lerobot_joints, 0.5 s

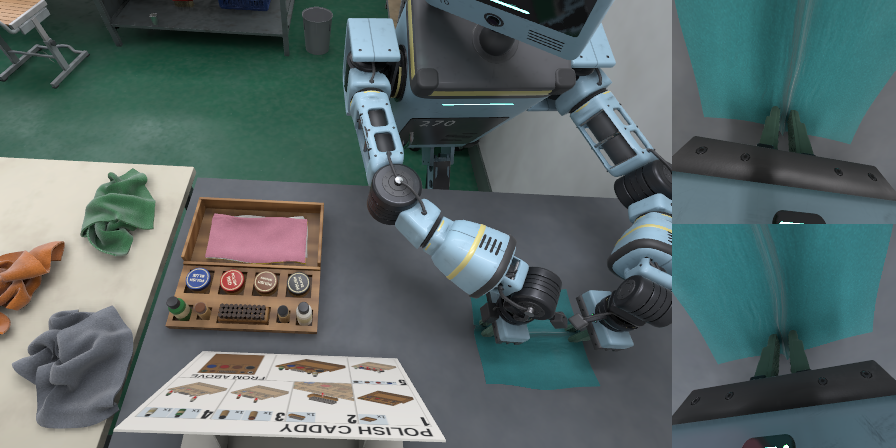R joints 112 2 -89 55 83 -86 -29, 609 -6 14, 1 0 -100, 99 -13 1, 14. L joints 104 24 -73 66 72 -93 -58, 634 193 14, 1 1 -100, -99 12 -1, 13. Torso joints 364. Base. Camera 801 -399 770, -54 8 -84, 7 100 4
{"right_j1.pos": 112.0, "right_j2.pos": 1.8, "right_j3.pos": -89.4, "right_j4.pos": 54.9, "right_j5.pos": 82.7, "right_j6.pos": -85.5, "right_j7.pos": -29.4, "right_grip.pos": 13, "left_j1.pos": 103.9, "left_j2.pos": 24.3, "left_j3.pos": -73.2, "left_j4.pos": 65.8, "left_j5.pos": 71.9, "left_j6.pos": -92.7, "left_j7.pos": -57.9, "left_grip.pos": 12, "t1.pos": 364.1, "forward.pos": 0.0, "left.pos": 0.0, "turn_left.pos": 0.0}

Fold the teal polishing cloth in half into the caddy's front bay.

{"right_j1.pos": 111.7, "right_j2.pos": 1.4, "right_j3.pos": -89.4, "right_j4.pos": 53.7, "right_j5.pos": 82.6, "right_j6.pos": -85.3, "right_j7.pos": -29.7, "right_grip.pos": 6, "left_j1.pos": 103.7, "left_j2.pos": 24.0, "left_j3.pos": -73.2, "left_j4.pos": 65.0, "left_j5.pos": 71.9, "left_j6.pos": -92.5, "left_j7.pos": -58.4, "left_grip.pos": 6, "t1.pos": 363.8, "forward.pos": 0.1, "left.pos": -0.2, "turn_left.pos": 0.0}
